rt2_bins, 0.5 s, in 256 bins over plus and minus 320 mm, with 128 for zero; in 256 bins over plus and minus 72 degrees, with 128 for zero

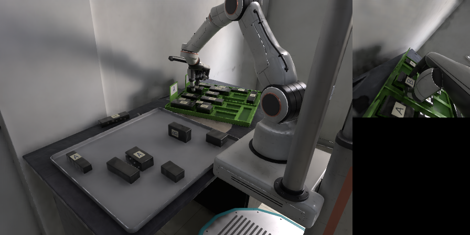R 695 -322 60, 4 -10 -99, 33 -94 11, 23, tips 22 35 176, 22 96 178, 9 64 89, -15 61 80, -31 59 73. Camera -193 732 573, 62 -63 -46, -71 -70 0

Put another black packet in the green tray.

0 128 128 126 131 129 128 241 128 128 128 128 128 128 128 128 128 128 128 128 128 128 128
